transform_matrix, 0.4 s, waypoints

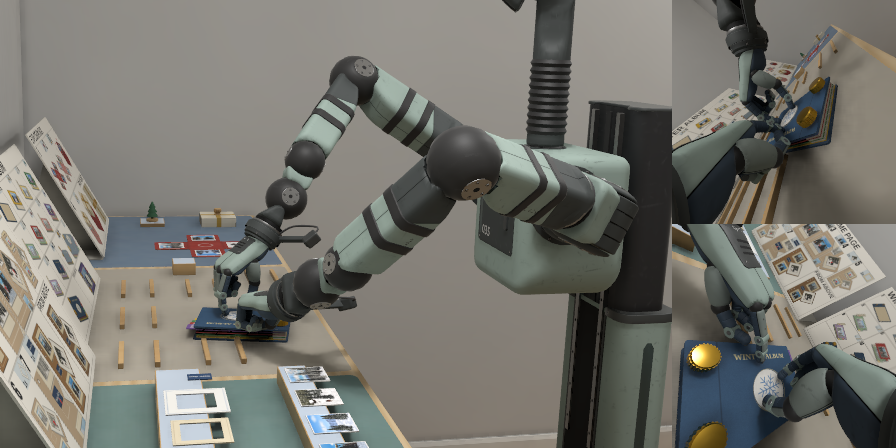R 552 -55 36, 3 1 -100, 91 41 3, 15, tips 12 20 104, 13 59 105, 5 36 62, -8 34 56. L 535 34 8, 19 -31 -93, -48 80 -37, 0, tips 27 -66 79, 25 -92 102, 5 -34 54, -8 -32 49. Base. Camera 728 1394 469, -22 -96 -19, -97 22 3
right matrix: -0.409 0.912 0.029 0.552 0.912 0.409 0.005 -0.055 -0.007 0.028 -1.000 0.036; gripper: 0.015; thumb: 0.012 0.020 0.104; index: 0.013 0.059 0.105; middle: 0.005 0.036 0.062; ring: -0.008 0.034 0.056
left matrix: -0.856 -0.479 0.193 0.535 -0.516 0.797 -0.314 0.034 -0.003 -0.369 -0.929 0.008; gripper: 0.000; thumb: 0.027 -0.066 0.079; index: 0.025 -0.092 0.102; middle: 0.005 -0.034 0.054; ring: -0.008 -0.032 0.049
base: 0.000 0.000 0.000

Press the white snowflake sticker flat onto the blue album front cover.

right matrix: -0.441 0.897 0.019 0.553 0.897 0.441 0.008 -0.056 -0.001 0.021 -1.000 0.039; gripper: 0.022; thumb: 0.013 0.014 0.104; index: 0.013 0.065 0.105; middle: 0.005 0.036 0.063; ring: -0.008 0.033 0.056
left matrix: -0.856 -0.481 0.189 0.535 -0.517 0.799 -0.305 0.035 -0.004 -0.359 -0.933 0.006; thumb: 0.028 -0.066 0.080; index: 0.024 -0.087 0.104; middle: 0.005 -0.033 0.054; ring: -0.008 -0.032 0.050
